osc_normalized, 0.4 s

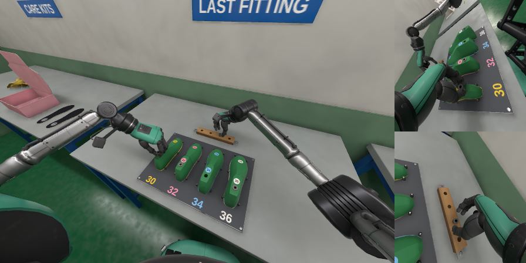R 602 1 898, -2 2 -100, 84 54 0, 38, tips 15 21 124, 24 73 126, 7 73 125, -10 40 66, -21 39 60. L 392 234 940, 4 -6 -100, -13 99 -6, 3, tips 15 -36 124, 24 -55 125, 6 -55 125, -10 -43 57, -22 -41 51. Base. Camera 115 17 1356, 71 15 -69, 19 -98 -1

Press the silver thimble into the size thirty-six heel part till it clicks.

[0.000, 0.000, 0.000, 0.000, 0.000, 0.000, 0.22, 0.000, 0.000, 0.000, 0.000, 0.000, 0.000, 0.000, 0.000, 0.000, 0.000, 0.000, 0.000, 0.000, 0.000, 0.000, 0.001, -0.005, -0.017, 0.000, 0.000, 0.000, 1.00, 0.000, 0.000, 0.000, 0.000, 0.000, 0.000, 0.000, 0.000, 0.000, 0.000, 0.000, 0.000, 0.000, 0.000, 0.000, 0.000, 0.000, 0.000]
